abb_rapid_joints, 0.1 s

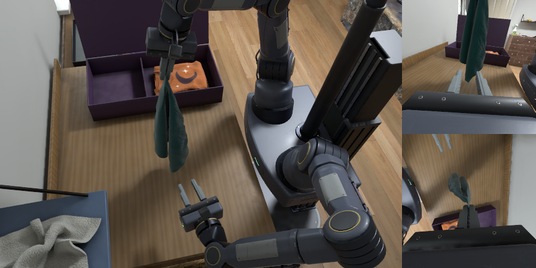R joints -56 35 -31 47 -6 101 -60, 476 -9 443, 21 0 -98, 98 -6 21, 2. L joints 57 40 39 105 42 63 -131, 453 182 177, 20 -97 -15, -98 -20 1, 30. Torso joints 461. Base. Camera 530 591 1040, -15 -55 -82, -98 21 3
T_ROB_R: MoveAbsJ [-55.6,35.1,-31.4,47.1,-5.8,100.7,-60.5], vmax, fine, tool0;
T_ROB_R: g_MoveTo 1.8;
T_ROB_L: MoveAbsJ [57.5,40.1,38.9,104.6,41.8,63.3,-130.6], vmax, fine, tool0;
T_ROB_L: g_MoveTo 30.3;
Set_torso [461.5];
Set_base [0.0,0.0,0.0];

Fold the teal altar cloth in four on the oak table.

T_ROB_R: MoveAbsJ [-56.1,35.3,-32.3,47.1,-5.3,100.4,-54.8], vmax, fine, tool0;
T_ROB_R: g_MoveTo 0.0;
T_ROB_L: MoveAbsJ [58.2,38.6,39.4,107.0,43.5,60.8,-131.2], vmax, fine, tool0;
